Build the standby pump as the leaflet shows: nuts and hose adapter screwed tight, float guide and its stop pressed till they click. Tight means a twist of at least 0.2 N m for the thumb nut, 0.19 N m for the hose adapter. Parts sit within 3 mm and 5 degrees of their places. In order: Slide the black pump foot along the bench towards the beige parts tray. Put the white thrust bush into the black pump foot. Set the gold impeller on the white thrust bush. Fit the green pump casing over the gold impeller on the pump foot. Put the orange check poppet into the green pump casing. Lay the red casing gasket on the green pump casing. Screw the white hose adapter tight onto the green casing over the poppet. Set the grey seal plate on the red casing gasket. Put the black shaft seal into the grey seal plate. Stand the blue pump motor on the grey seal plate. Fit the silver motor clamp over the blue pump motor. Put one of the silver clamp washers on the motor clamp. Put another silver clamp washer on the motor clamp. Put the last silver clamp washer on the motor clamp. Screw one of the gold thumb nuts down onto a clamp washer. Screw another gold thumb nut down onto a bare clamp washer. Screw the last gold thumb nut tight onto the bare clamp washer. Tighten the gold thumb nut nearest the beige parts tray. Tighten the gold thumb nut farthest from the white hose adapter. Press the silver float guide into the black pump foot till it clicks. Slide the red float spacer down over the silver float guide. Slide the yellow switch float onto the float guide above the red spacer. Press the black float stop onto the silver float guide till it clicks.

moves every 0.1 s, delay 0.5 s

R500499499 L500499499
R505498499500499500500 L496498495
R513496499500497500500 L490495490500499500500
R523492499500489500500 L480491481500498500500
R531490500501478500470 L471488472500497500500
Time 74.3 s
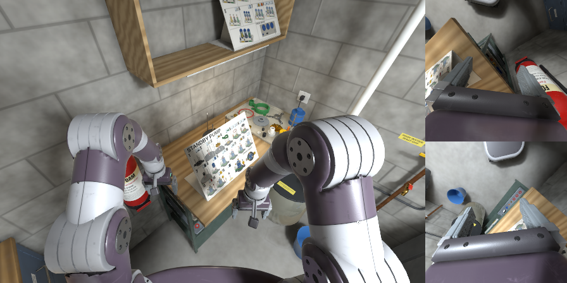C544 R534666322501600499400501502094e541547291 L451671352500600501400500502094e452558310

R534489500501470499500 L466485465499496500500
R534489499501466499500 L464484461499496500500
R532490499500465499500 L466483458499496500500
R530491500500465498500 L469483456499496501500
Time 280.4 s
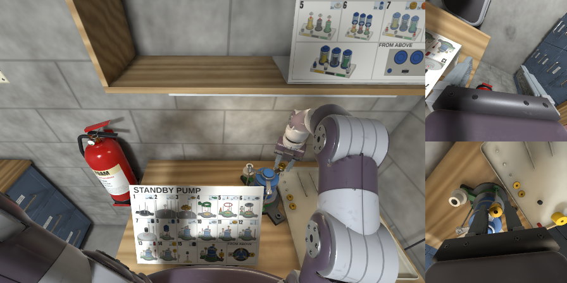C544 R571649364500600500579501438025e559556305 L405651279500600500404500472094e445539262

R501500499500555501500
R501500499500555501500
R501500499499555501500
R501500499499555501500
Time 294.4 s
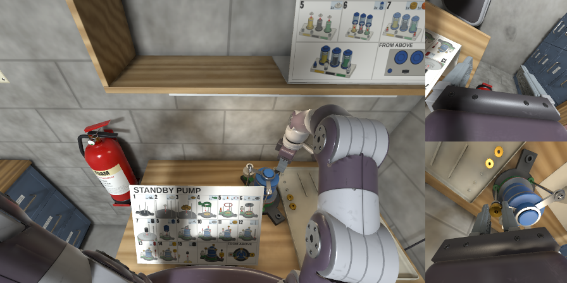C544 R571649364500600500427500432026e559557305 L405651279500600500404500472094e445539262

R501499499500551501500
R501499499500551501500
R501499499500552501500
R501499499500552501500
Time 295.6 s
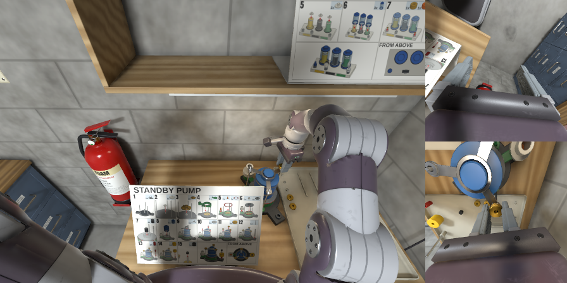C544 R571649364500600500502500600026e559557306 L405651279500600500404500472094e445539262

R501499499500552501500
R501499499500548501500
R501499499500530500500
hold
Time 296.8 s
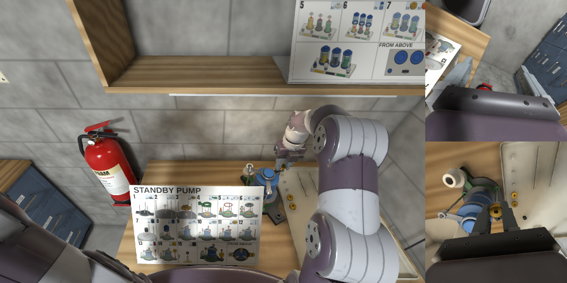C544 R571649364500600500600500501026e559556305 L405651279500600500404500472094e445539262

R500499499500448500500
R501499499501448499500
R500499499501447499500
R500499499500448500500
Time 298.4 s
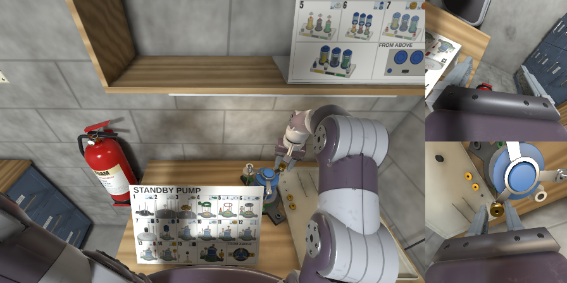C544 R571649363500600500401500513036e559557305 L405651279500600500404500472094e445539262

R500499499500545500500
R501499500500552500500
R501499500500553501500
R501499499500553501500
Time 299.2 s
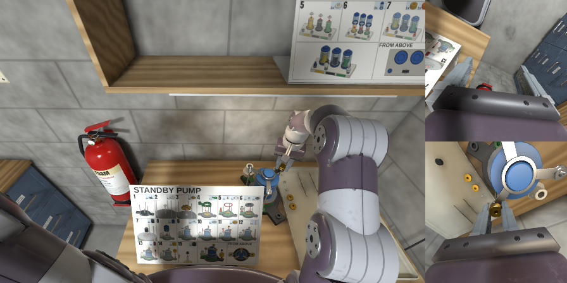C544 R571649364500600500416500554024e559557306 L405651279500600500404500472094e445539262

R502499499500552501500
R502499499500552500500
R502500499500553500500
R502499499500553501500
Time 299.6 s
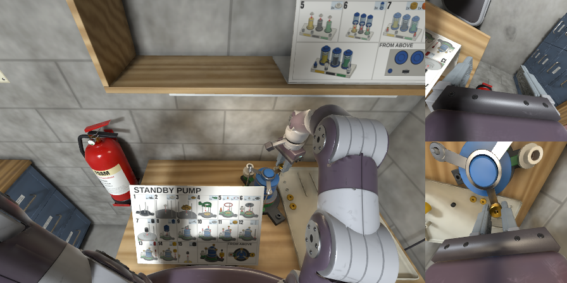C544 R571649364500600500480500598024e559557306 L405651279500600500404500472094e445539262

R502499499500552501500
R502499499500552501500
R502499499499549501500
R501499499499531501500
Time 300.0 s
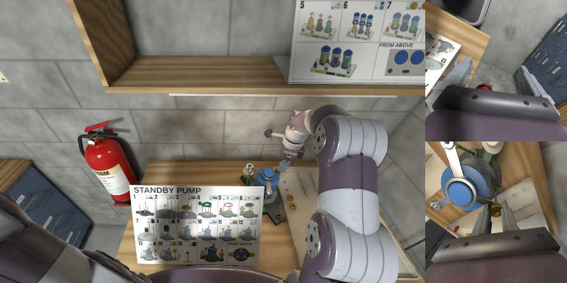C544 R571649364500600500556500583024e559557306 L405651279500600500404500472094e445539262

R501499499500511500500
hold
hold
R501499499500500500514
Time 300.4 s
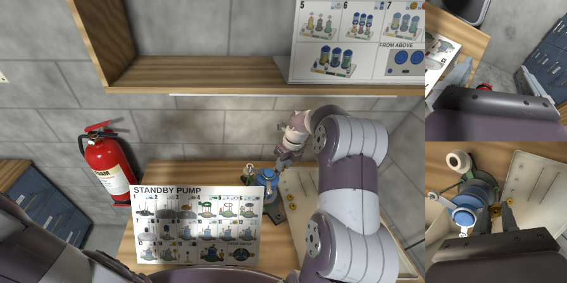C544 R571649364500600500598500519024e559557306 L405651279500600500404500472094e445539262

hold
R501500498
hold
R500498499
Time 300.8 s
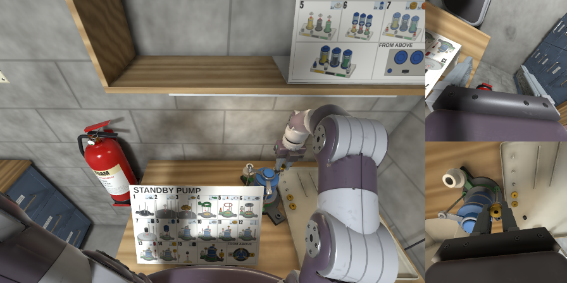C544 R571649364500600500600500501024e559557306 L405651279500600500404500472094e445539262

R500491499
R500486498500499500500
R501486494500496500500
R503490490500491500500
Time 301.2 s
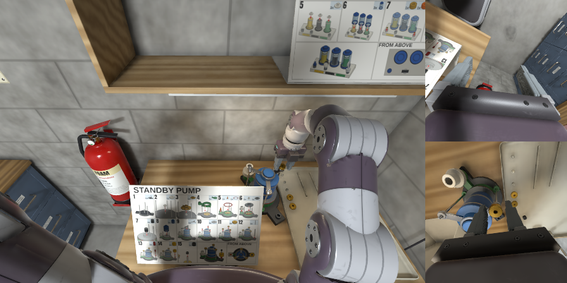C544 R571650363500600500600500501038e559557306 L405651279500600500404500472094e445539262

R505494486500482500500
R506497484500473500500
R506498484500467500500
R506499485500465499500
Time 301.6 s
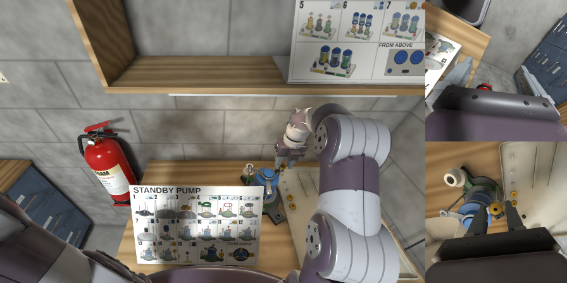C544 R571646363500600500600500502038e559555303 L405651279500600500404500472094e445539262

R506500487500464499500
R506501488500464500500
R506503489500465500500
R506503490500465499500
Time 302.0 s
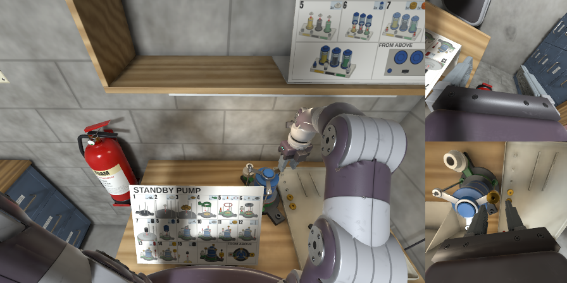C544 R573644357500600500594500533038e559552299 L405651279500600500404500472094e445539262

R507504491500464499500
R507505493500464500500
R507506495500464500500
R507507497500464499500
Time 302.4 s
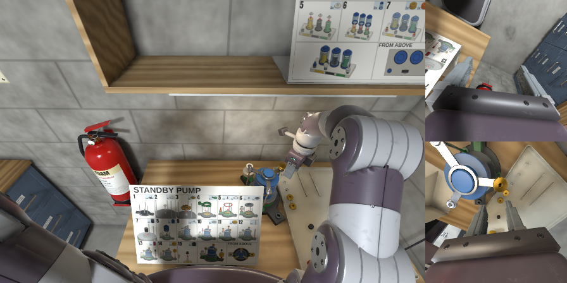C544 R576644352500600500564500577038e560550295 L405651279500600500404500472094e445539262

R508508498500464499500
R507509499500464499500
R507509501500464499500
R507509502500464499500
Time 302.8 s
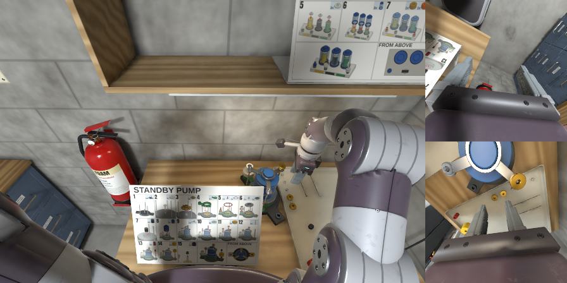C544 R579646349500600500515500599038e561550295 L405651279500600500404500472094e445539262

R506509503500464500500
R506510503500464500500
R507511504500464499500
R507512504501464499500
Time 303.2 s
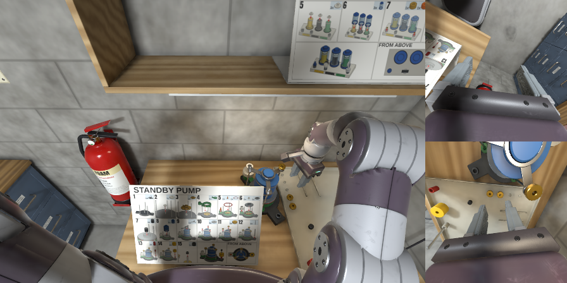C544 R582650348500600500461500592038e563552297 L405651279500600500404500472094e445539262

R506513504501465499500
R505514504500469499500
R505514504500480500500
R504513503500490500500
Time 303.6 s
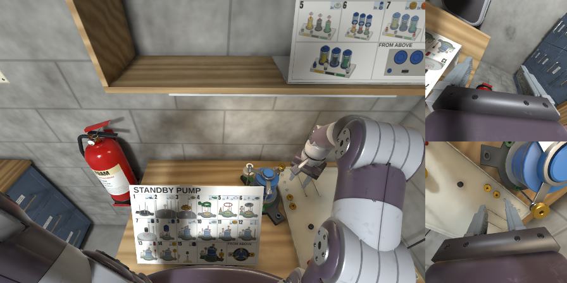C544 R584655350500600500418500558038e565555300 L405651279500600500404500472094e445539262

R503507502
R501501500
hold
hold
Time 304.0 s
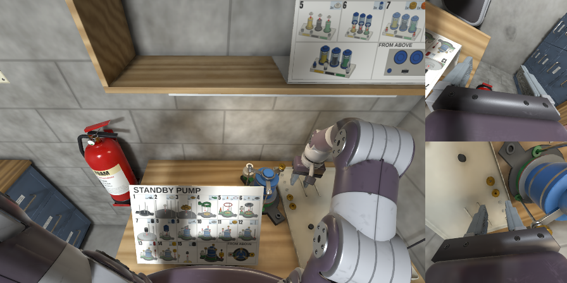C544 R587661352500600500401500513038e568559304 L405651279500600500404500472094e445539262

R499501499501497500500
R499504499501494500500
R499511499500495500500
R499519499500497500500
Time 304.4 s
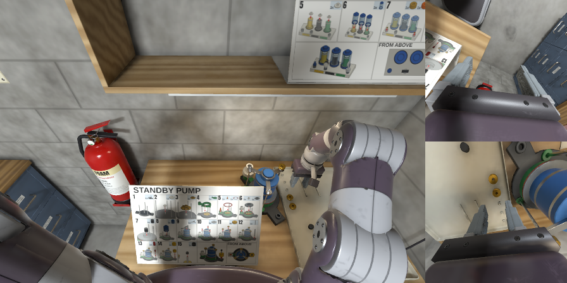C544 R588664353500600500400500508038e568560305 L405651279500600500404500472094e445539262

R500524499
R500525499
R500525499
R500526499
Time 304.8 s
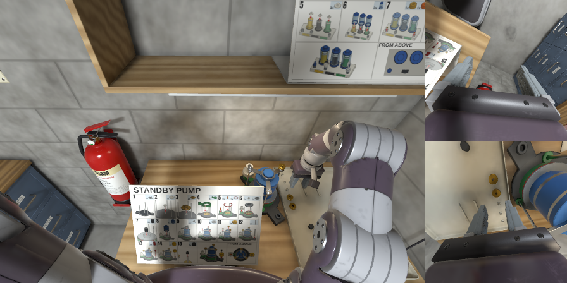C544 R588665353500600501400500503038e569562306 L405651279500600500404500472094e445539262

R500526499
R500525500
R500522499
R500517499
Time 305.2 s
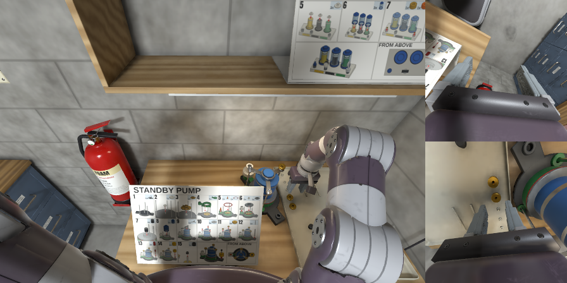C544 R587676353500600500400500501038e570568310 L405651279500600500404500472094e445539262

R500509499
R500502499
hold
R500498499500500500462
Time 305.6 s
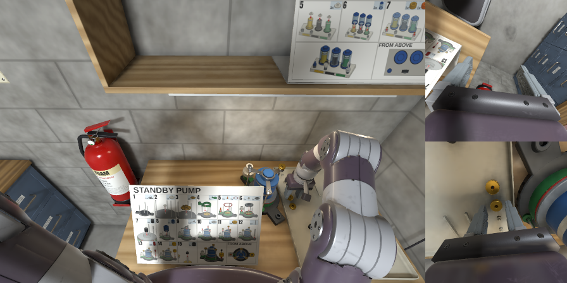C544 R587687353500600500400500501038e572575315 L405651279500600500404500472094e445539262

R500499499
hold
hold
hold
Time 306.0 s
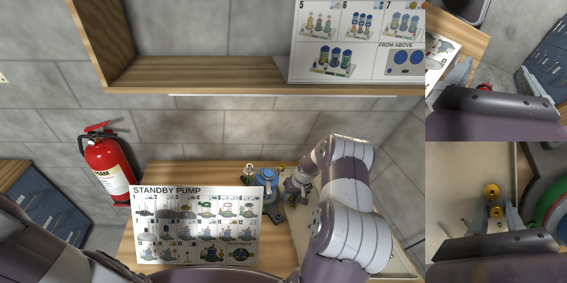C544 R587691353500600501400500501038e572577315 L405651279500600500404500472094e445539262

hold
R500490500
R500480500
R500470499
R500463499
R499461498
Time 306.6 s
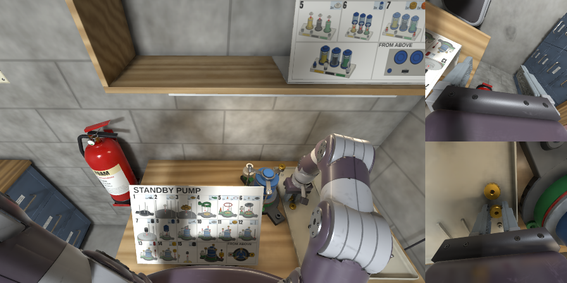C544 R587691353500600500400500501026e572577315 L405651279500600500404500472094e445539262

R499462499499499500500
R497465498499495500500
R495469496500490500500
R491473494500479500500
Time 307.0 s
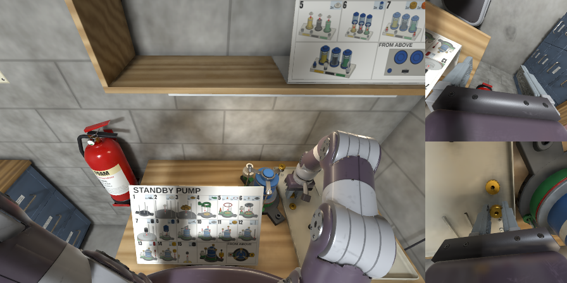C544 R588681353500600501400500501026e571569311 L405651279500600500404500472094e445539262

R487475493500468500500
R486478492499463500500
R486481493499463499500
R486484493500462500500
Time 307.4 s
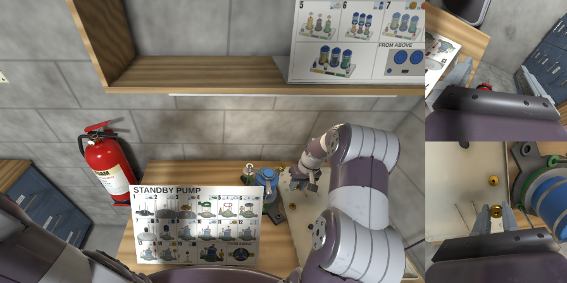C544 R587666352500600501400500496026e567560304 L405651279500600500404500472094e445539262

R487485494500462500500
R487486493500462500500
R486487493500463500500
R485488493500463500500
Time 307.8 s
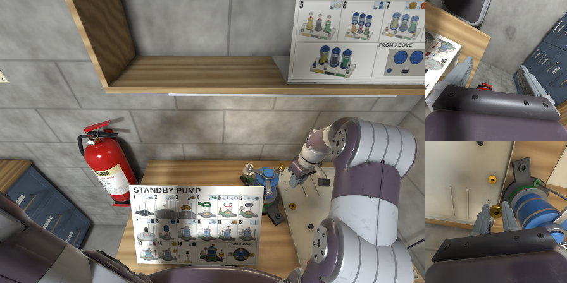C544 R582656350500600500413500451026e563554299 L405651279500600500404500472094e445539262

R485489493500462500500
R484490492500462500500
R483490492500463500500
R481492492500463499500
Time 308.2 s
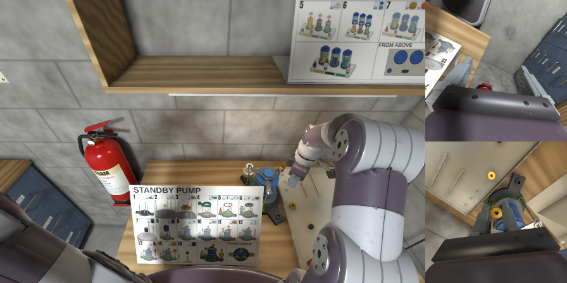C544 R576650347500600500454500411026e559550294 L405651279500600500404500472094e445539262

R479493492500463500500
R477496490500464500500
R475499490500468500500
R478502491500479501500
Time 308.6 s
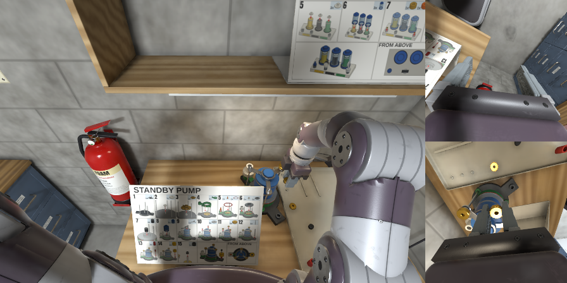C544 R569645344500600500509500400026e556547289 L405651279500600500404500472094e445539262

R483503493500491501500
R490502496
R497501499
hold
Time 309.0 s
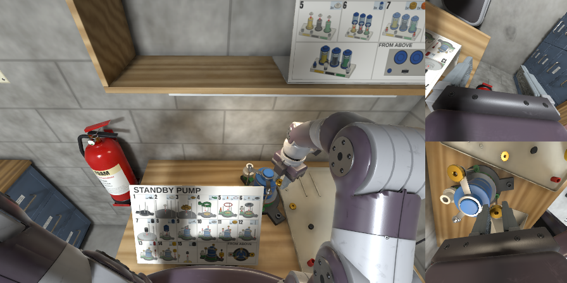C544 R559643340501600501560500420026e552545285 L405651279500600500404500472094e445539262

hold
hold
hold
R501500499
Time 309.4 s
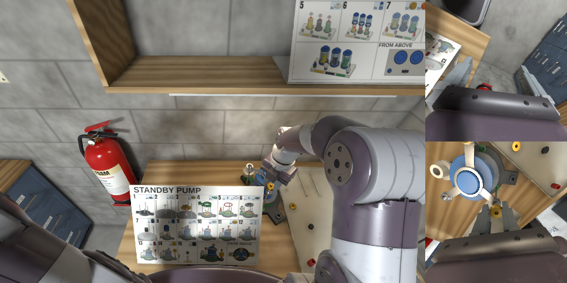C544 R553645338500600501570500429026e550545284 L405651279500600500404500472094e445539262

R501502500
R502504501
R502505501
R501505500
R500505500
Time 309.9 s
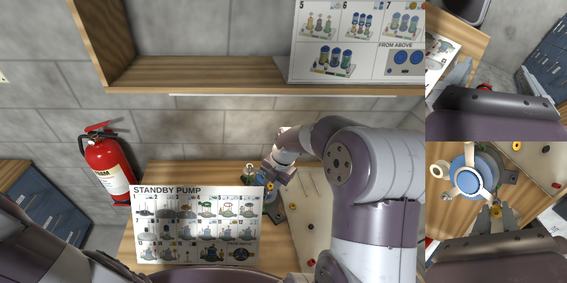C544 R553645338500600501570500429026e550545284 L405651279500600500404500472094e445539262

R500505499
R501504499
hold
hold
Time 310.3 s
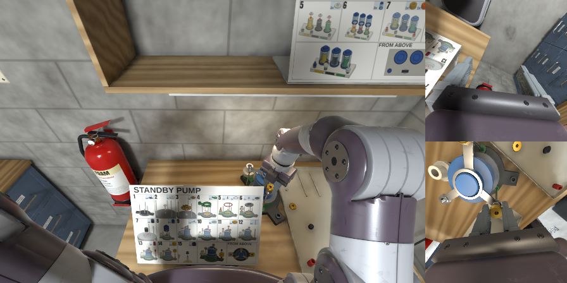C544 R554647339500600500570500429026e550545286 L405651279500600500404500472094e445539262

hold
R501502499500522500500
R501502499499545501500
R500502499499554501500
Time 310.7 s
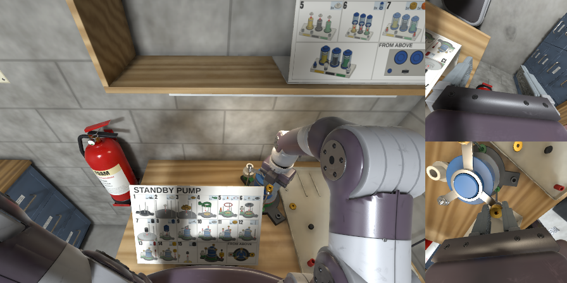C544 R554648339500600501570500429026e551546286 L405651279500600500404500472094e445539262

R500502499500555501500
R500502500500555501500
R500502501499555501500
R500502501499555501500
R500502502500554501500
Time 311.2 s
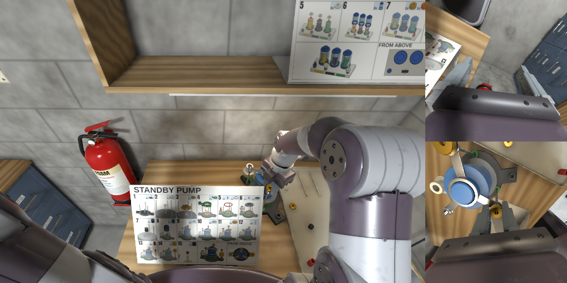C544 R554648339500600500534500406026e551546287 L405651279500600500404500472094e445539262

R500502502500555501500
R501502503500555501500
R501502503500555501500
R502502503500555501500
